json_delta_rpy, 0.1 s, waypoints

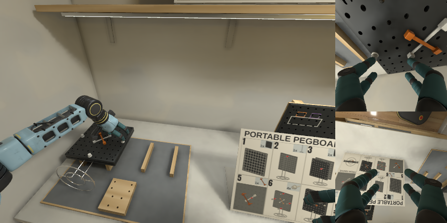R 380 -216 1155, 32 11 -94, -32 95 0, 55, tips 19 -36 131, 19 35 131, -19 36 131, -19 -36 131. L 570 446 988, 44 -5 -90, 13 99 1, 65, tips 18 41 131, 19 -40 131, -19 -40 131, -19 40 131. Base. Head 21 34. Camera 131 29 1486, 77 30 -56, 36 -93 0

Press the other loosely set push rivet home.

{"right": {"position": {"x": 3.0, "y": 3.0, "z": -0.2}, "rotation": {"roll": -0.1, "pitch": 0.1, "yaw": 0.0}, "grip": 0.50, "thumb": {"thumb_x": 0.0, "thumb_y": -0.2, "thumb_z": 0.0}, "index": {"index_x": 0.0, "index_y": 0.3, "index_z": 0.0}, "middle": {"middle_x": 0.0, "middle_y": -0.1, "middle_z": 0.0}, "ring": {"ring_x": 0.0, "ring_y": 0.3, "ring_z": 0.1}}, "left": {"position": {"x": 1.3, "y": 1.6, "z": 7.0}, "rotation": {"roll": -1.2, "pitch": 0.3, "yaw": 0.0}, "grip": 0.55, "thumb": {"thumb_x": 2.2, "thumb_y": -5.0, "thumb_z": 1.1}, "index": {"index_x": 0.0, "index_y": -0.8, "index_z": 0.0}, "middle": {"middle_x": 0.0, "middle_y": -0.3, "middle_z": 0.0}, "ring": {"ring_x": 0.0, "ring_y": 0.3, "ring_z": 0.7}}, "base": {"forward": -0.1, "left": -0.3, "turn_left": 0.0}, "head": {"pan": -0.9, "tilt": 0.3}}
